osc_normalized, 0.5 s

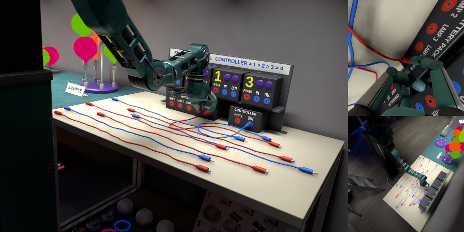R 662 -37 48, 63 -3 -78, 78 -3 63, 31, tips 0 30 106, 18 10 153, -19 11 153. Base. Camera -373 -567 367, 80 52 -29, 56 -82 8

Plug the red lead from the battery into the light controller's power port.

[-0.257, -0.164, 0.213, 0.005, -0.344, -0.262, 0.57, 0.000, 0.000, 0.000, 0.006, -0.001, -0.001, 0.000, 0.000, 0.000, 0.000, 0.000, 0.000]
